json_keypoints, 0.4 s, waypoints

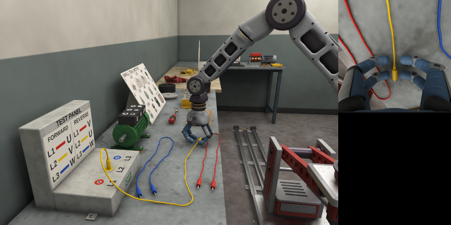R 106 -533 8, 0 1 -100, -33 -94 0, 19, tips 19 -17 131, 18 18 131, -18 19 131, -18 -18 131. Base. Camera 1052 -494 458, -93 -16 -32, -16 99 -1
{"arm": {"points": [105.7, -533.7, 127.5, 112.0, -514.6, 7.6, 99.1, -551.4, 7.4], "thumb": [18.6, -16.8, 130.9], "index": [18.4, 18.1, 130.7], "middle": [-18.4, 18.5, 130.7], "ring": [-18.4, -18.4, 130.9]}, "base": [0.0, 0.0, 0.000]}

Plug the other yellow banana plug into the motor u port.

{"arm": {"points": [105.7, -533.5, 118.0, 110.1, -519.9, -2.0, 100.9, -546.1, -2.1], "thumb": [18.6, -12.4, 131.0], "index": [18.4, 10.2, 130.8], "middle": [-18.4, 10.6, 130.8], "ring": [-18.4, -10.5, 131.0]}, "base": [-0.1, 0.0, 0.000]}
